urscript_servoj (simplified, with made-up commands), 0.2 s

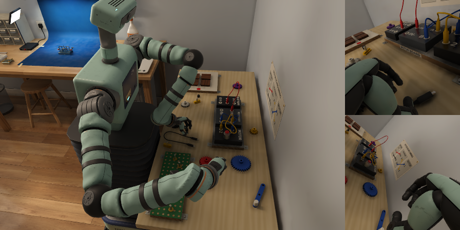R joints 27 68 4 94 136 -91 -19, 482 -360 251, 15 26 -95, 48 82 30, 14, tips 14 21 90, 14 58 91, 5 37 63. L joints 104 5 -119 115 -150 114 5, 342 40 41, 48 -14 -87, -28 -96 0, 14, tips 14 -21 90, 14 -58 91, 5 -36 62. Torso joints 258. Base. Camera 460 -849 907, -17 75 -64, 98 17 -6
right: servoj([0.4625, 1.1847, 0.0771, 1.6391, 2.3744, -1.5849, -0.3253])
right: rq_move(210)
right: set_thumb([0.014, 0.021, 0.090])
right: set_index([0.014, 0.058, 0.091])
right: set_middle([0.005, 0.037, 0.063])
left: servoj([1.8178, 0.0847, -2.0692, 2.0144, -2.6109, 1.9870, 0.0850])
left: rq_move(210)
left: set_thumb([0.014, -0.021, 0.090])
left: set_index([0.014, -0.058, 0.091])
left: set_middle([0.005, -0.036, 0.062])
set_torso([0.258])
set_base([0.000, 0.000, 0.0000])

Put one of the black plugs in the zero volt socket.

right: servoj([0.4636, 1.1843, 0.0762, 1.6382, 2.3742, -1.5851, -0.3253])
right: rq_move(211)
right: set_thumb([0.014, 0.020, 0.090])
left: servoj([1.7988, 0.0775, -2.0844, 1.9719, -2.6161, 1.9646, 0.0736])
left: set_thumb([0.014, -0.020, 0.090])
